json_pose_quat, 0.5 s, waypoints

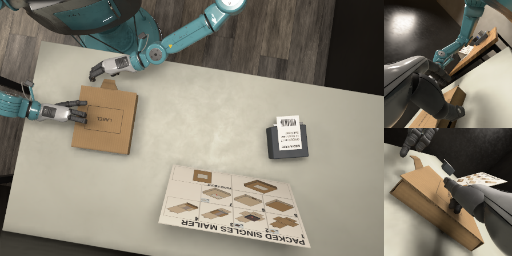R 487 -142 23, 20 33 -92, 45 81 39, 0, tips 64 95 80, 23 72 101, 5 75 105. L 378 -9 64, 3 -62 -78, -3 78 -62, 60, tips 15 -9 124, 21 -85 126, 4 -84 125. Base. Camera 723 209 1160, -7 2 -100, 29 96 0
{"right": {"position": [0.487, -0.142, 0.023], "rotation": [0.054, 0.248, 0.949, 0.189], "gripper": 0.000, "thumb": [0.064, 0.095, 0.080], "index": [0.023, 0.072, 0.101], "middle": [0.005, 0.075, 0.105]}, "left": {"position": [0.378, -0.009, 0.064], "rotation": [0.008, -0.017, 0.944, -0.330], "gripper": 0.060, "thumb": [0.015, -0.009, 0.124], "index": [0.021, -0.085, 0.126], "middle": [0.004, -0.084, 0.125]}, "base": [0.000, 0.000, 0.000]}

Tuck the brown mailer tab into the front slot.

{"right": {"position": [0.488, -0.144, 0.017], "rotation": [0.050, 0.251, 0.949, 0.184], "thumb": [0.065, 0.095, 0.080], "middle": [0.005, 0.074, 0.109]}, "left": {"position": [0.378, -0.010, 0.090], "rotation": [0.004, -0.013, 0.946, -0.325], "thumb": [0.015, -0.010, 0.124], "middle": [0.004, -0.085, 0.125]}}
